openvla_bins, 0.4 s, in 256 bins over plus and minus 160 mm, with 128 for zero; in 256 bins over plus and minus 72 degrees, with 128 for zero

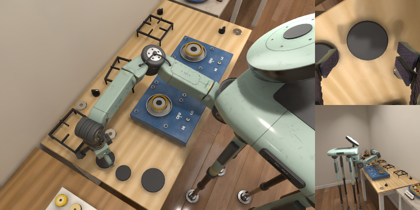R -213 203 963, 2 50 87, -57 -71 42, 96. Base. Camera 983, 0 -50 -87

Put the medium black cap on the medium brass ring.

124 134 131 128 128 128 204 128 128 128
